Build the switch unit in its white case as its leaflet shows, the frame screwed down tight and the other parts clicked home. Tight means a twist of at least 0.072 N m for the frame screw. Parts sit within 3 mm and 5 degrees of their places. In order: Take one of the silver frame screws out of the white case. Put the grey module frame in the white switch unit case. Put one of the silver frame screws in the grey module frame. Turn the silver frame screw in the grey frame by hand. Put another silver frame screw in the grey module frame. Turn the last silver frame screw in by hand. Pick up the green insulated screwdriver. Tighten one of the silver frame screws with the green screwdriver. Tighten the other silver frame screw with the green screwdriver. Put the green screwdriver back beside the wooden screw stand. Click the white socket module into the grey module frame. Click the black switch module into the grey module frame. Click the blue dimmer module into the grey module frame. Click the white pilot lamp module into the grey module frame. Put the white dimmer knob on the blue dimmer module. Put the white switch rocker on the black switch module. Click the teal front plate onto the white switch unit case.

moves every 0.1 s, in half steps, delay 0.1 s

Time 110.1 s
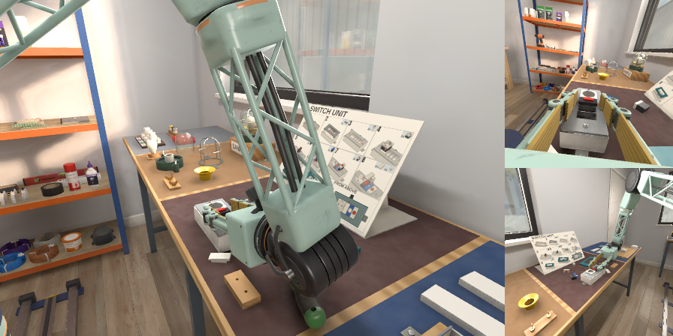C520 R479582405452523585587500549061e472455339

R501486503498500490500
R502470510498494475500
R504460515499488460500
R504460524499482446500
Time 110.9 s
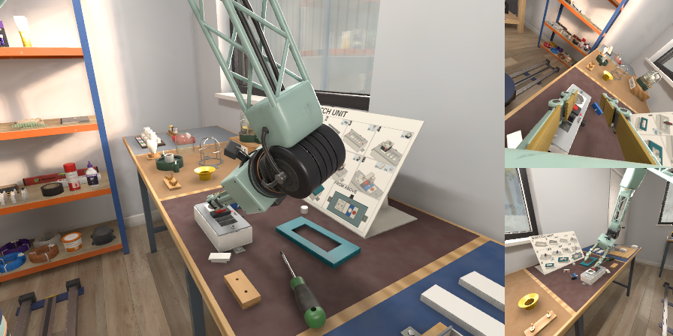C520 R480572412458549576560453564062e457431350

R507490532496464438500
R507494532494460442500
R505500531493456444500
R504500533492454446500
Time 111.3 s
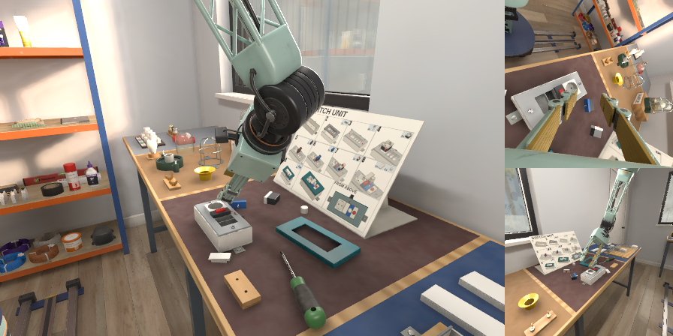C520 R482570419464569563513437577062e445417361

R507502532492454447500
R505504531490450451500
R505508531487448452500
R504510533485446456500
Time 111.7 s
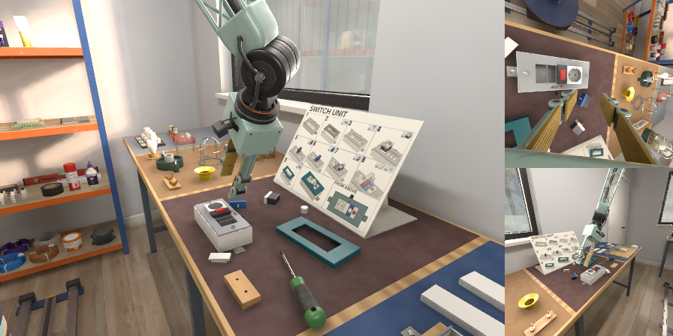C520 R483571426473584547460446574062e434408373

R503510532484444459500
R504514533483442461500
R504518533481440465500
R505522531480440468500
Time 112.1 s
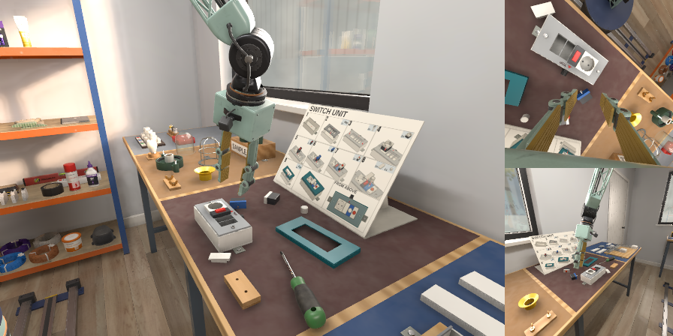C520 R484574433484595527419472551062e426404386

R505526531478440472500
R502532528478442476500
R502536525479446479500
R501530516483460485500
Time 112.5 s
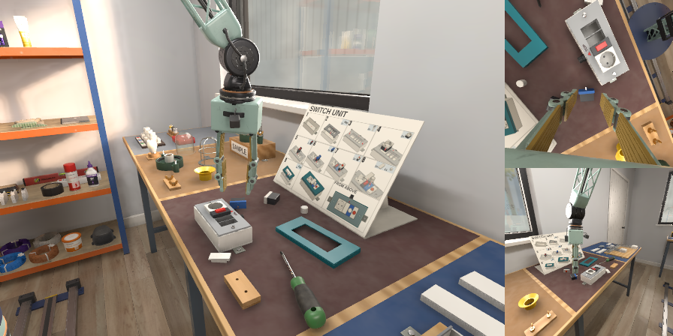C520 R485580440495600507401494511062e422404399

R500520509489478490500
R501510503495490496500
hold
R500500500
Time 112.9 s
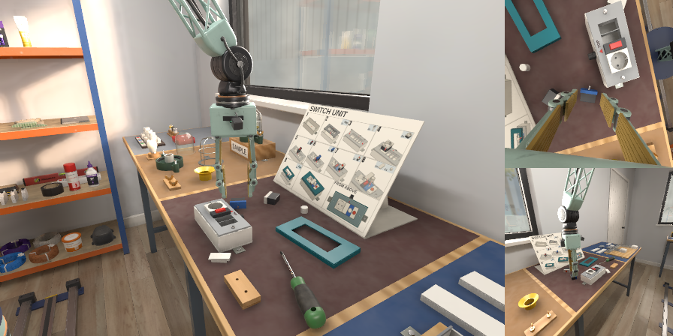C520 R485584441500600500400500495062e421407407

hold
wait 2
R500504500
R500512500
R502522501500502500500
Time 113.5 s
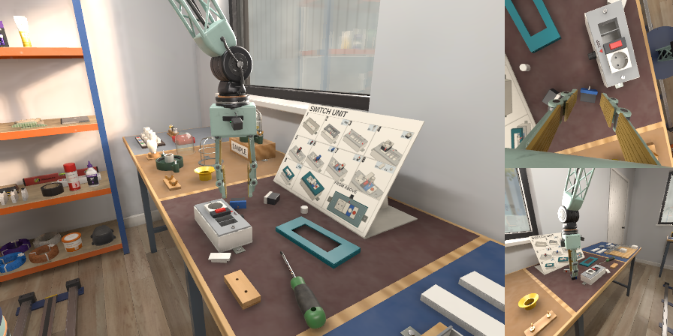C520 R485584442500600500400500496062e421407407

R502530501
R500532500
R500528500
R500516500
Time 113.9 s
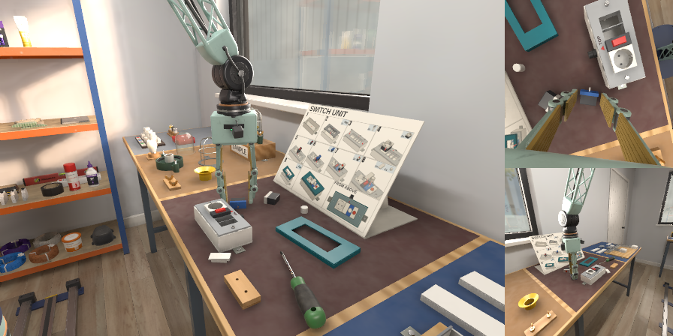C520 R485590442500600500400500497062e424410409

R500508500
hold
hold
R500500500500500500480
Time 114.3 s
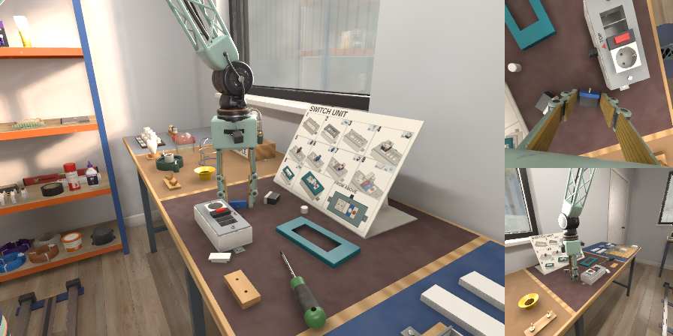C520 R485592442500600500400500497062e426411409

hold
R500500500
hold
hold
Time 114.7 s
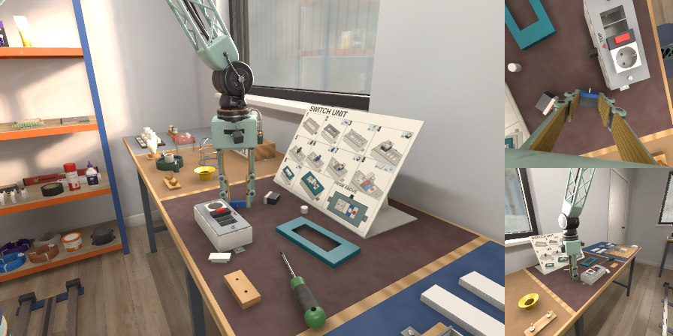C520 R485592442500600500400500497047e426411409

hold
R500500500500500500490
hold
hold
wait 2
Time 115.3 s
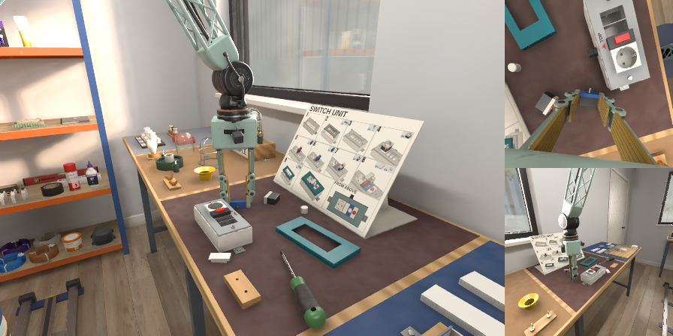C520 R485592442500600500400500497046e426411409

R500496500500504500500
R502492501500512500500
R505490503500524500500
R509492504500538500500
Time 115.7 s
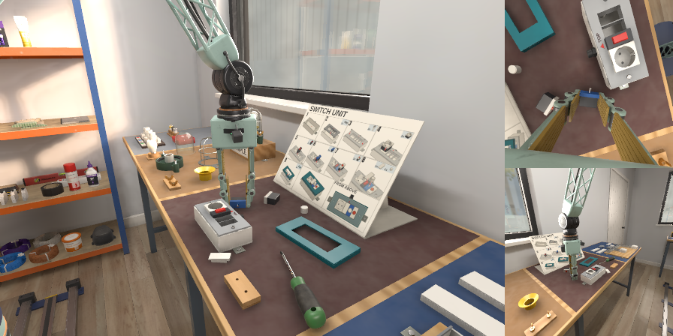C520 R485592442500600500400500501046e425411409

R511496505500546500500
R513500506500548500500
R511504505500538500500
R505508503500526500500
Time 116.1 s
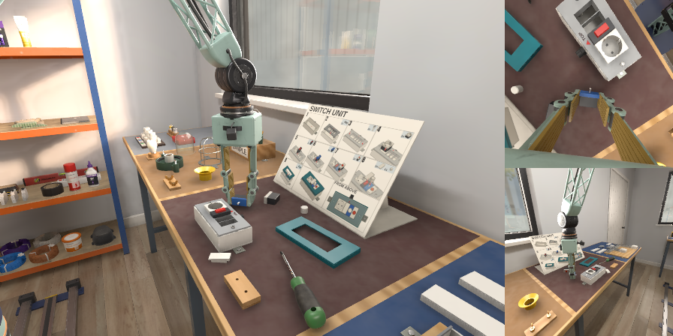C520 R488591443500600500406500533046e426411409

R502508501501512498500
R500506500501504498515
hold
R500502500
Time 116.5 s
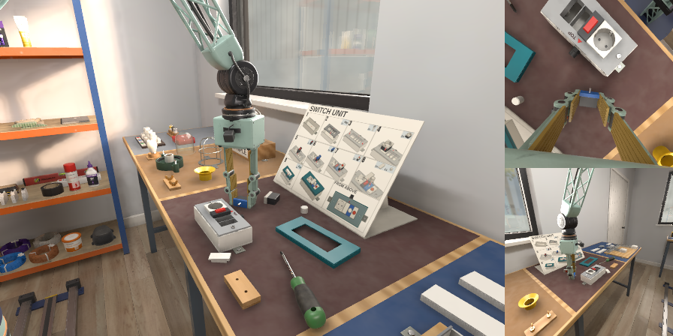C520 R488592443500600500410500544046e427412410

hold
hold
hold
R499492497
R498482495503500499500
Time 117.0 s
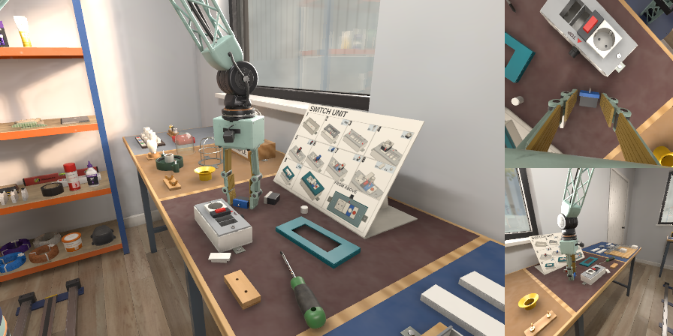C520 R488592443500600500410500544062e427413410

R493468486511500496500
R489460477517500492500
R485462471520500490500
R486476474520500490500
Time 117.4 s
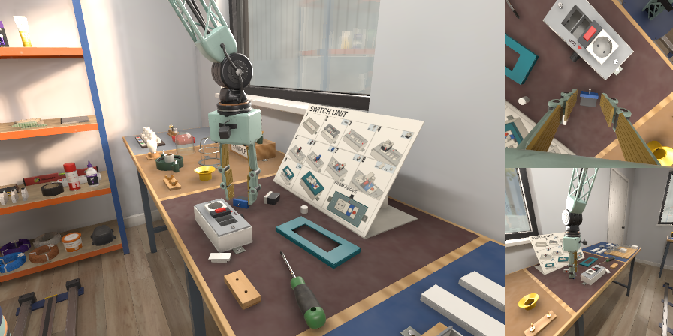C520 R487586440503600507410500544062e422406404

R491490481514500493500
R496498489508500497500
R498502495
hold
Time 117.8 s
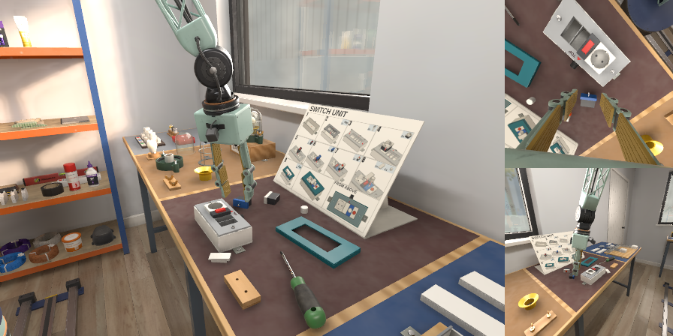C520 R485583436510598518410501544062e418401396

hold
hold
hold
R499504502
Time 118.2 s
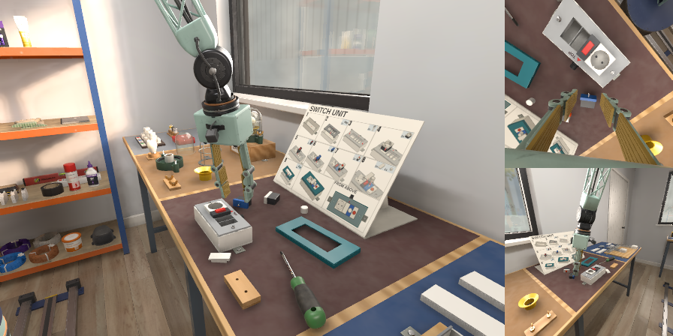C520 R485583436509598518410500544062e418401395

R501512503
R503522504
R502530505
R502530505
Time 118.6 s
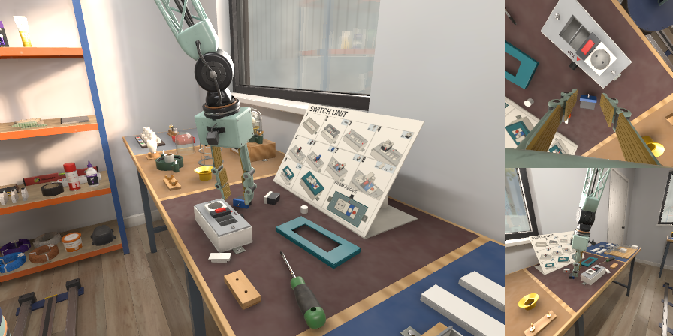C520 R485586436509598518410500544062e420402396

R503524504
R501514503
R499508502
hold
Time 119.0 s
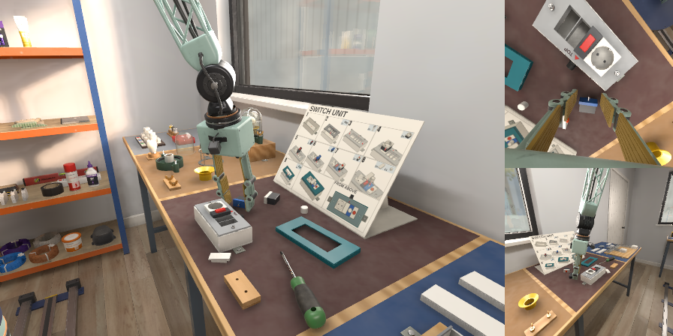C520 R485591437509598518410500544062e424406398

hold
hold
R500500500500500500464
hold
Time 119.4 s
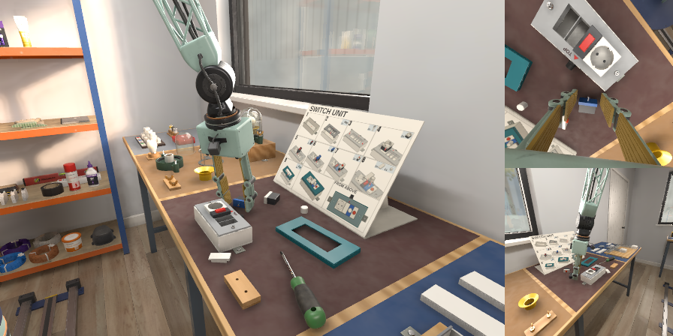C520 R485591437509598518410500544062e424406399

hold
hold
hold
hold
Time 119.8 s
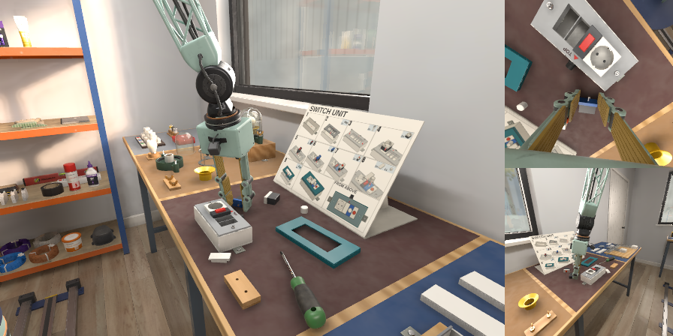C520 R485591437509598518410500544046e424406399

hold
hold
R501490498504502502500
R498480495506508505500
R493462486514522513500
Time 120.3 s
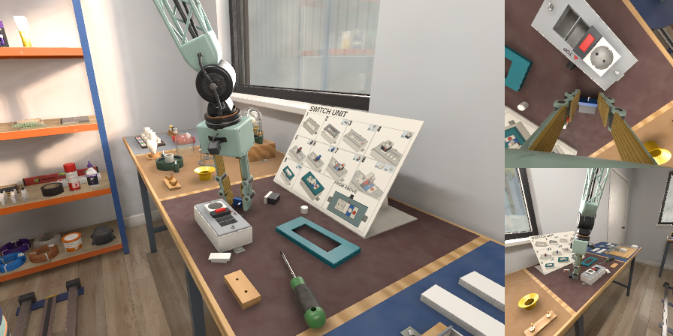C520 R485590437509598519411499546046e424405398

R491452476520536523500
R489446466527548532500
R488454464530554540500
R487462461530556545500
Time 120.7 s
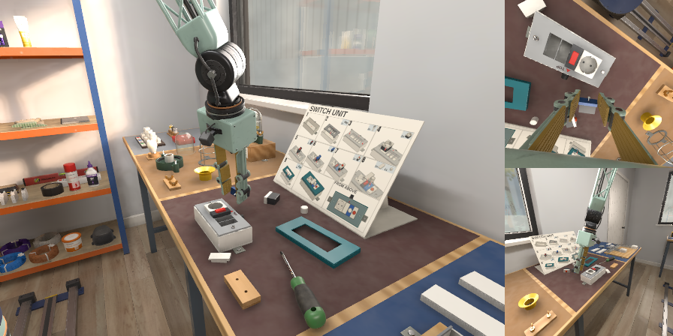C520 R483580431499595532430477568046e422401387

R489466462528554548500
R489470462525552551500
R492476461523550555500
R494478462521548559500
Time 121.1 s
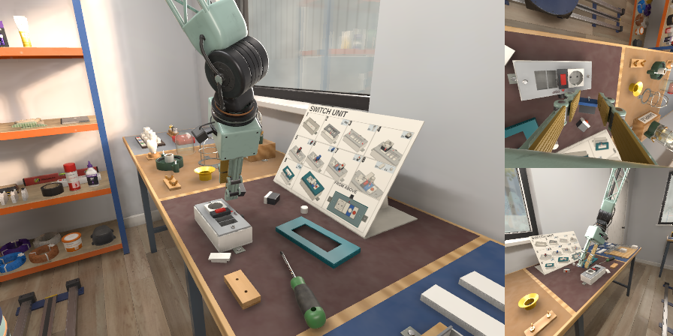C520 R480573423485584552476446581046e427403372

R495480460518546561500
R496484461514542564500
R499486460513540566500
R501490461512536568500
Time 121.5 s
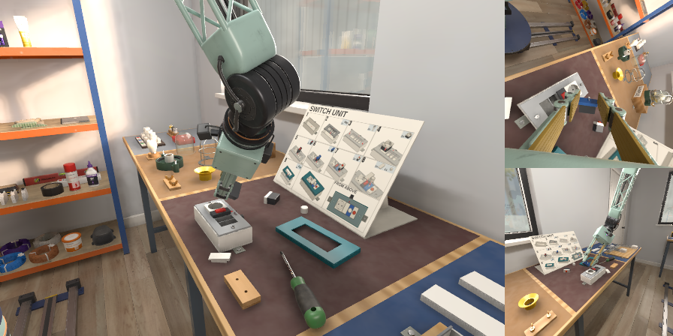C520 R480568415472568568530439573046e438411359

R501492461512532569500
R503500460508528572500
R505506460507526574500
R505516465506522571500
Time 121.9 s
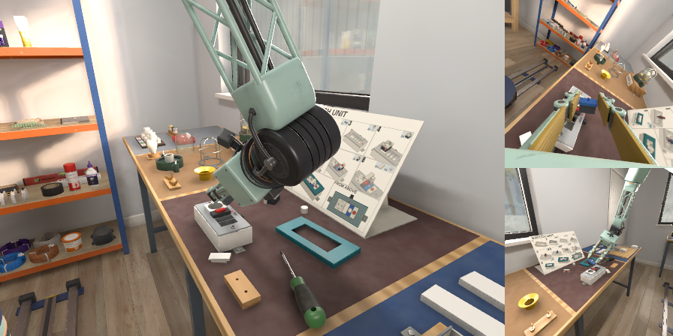C520 R480567406460546579573463558046e452425346

R504522469504516566500
R504522478503510550500
R501516487501506531500
R500508496500504513500
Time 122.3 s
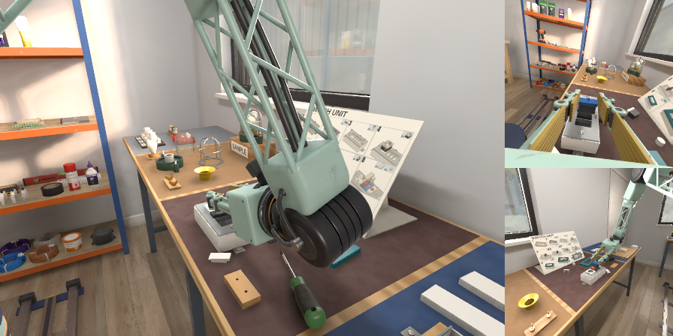C520 R481571400453526585587497549046e465444337

hold
hold
hold
hold
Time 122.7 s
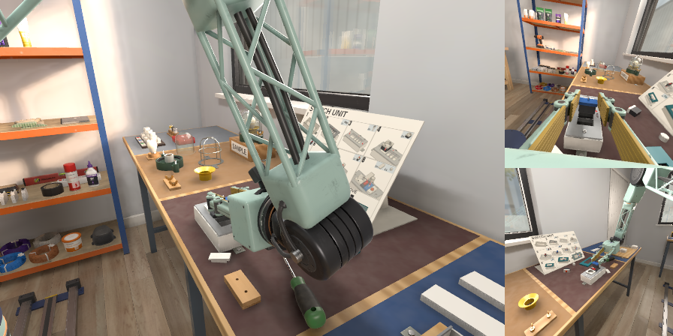C520 R481572400454524585588500548046e466447336

R500506500
R501512498502500501500
R501526498
R500538500
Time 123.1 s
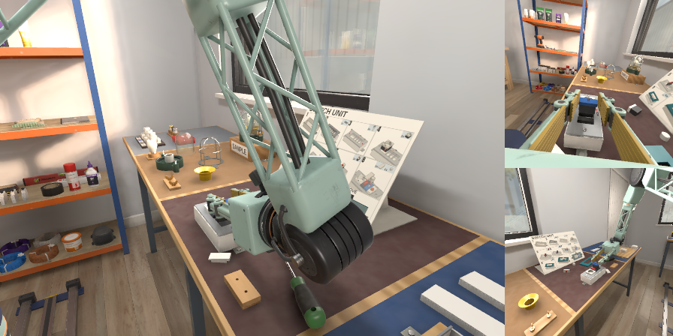C520 R481574400453524585588500548046e467448336

R500540500
R500538500
R500530500496500498500
R500522500495500497500
